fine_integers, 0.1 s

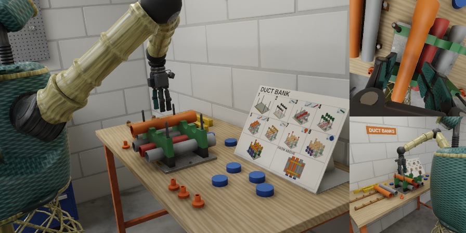R 596 -132 203, 0 0 -100, -21 -98 0, 57. Base. Camera -203 -1313 526, 57 78 -25, 79 -61 -10
59637,-13234,20287,31229,-3355,56,5740,0,0,0

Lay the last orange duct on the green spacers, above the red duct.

61854,-9106,22705,31219,-3335,52,5434,7,0,0
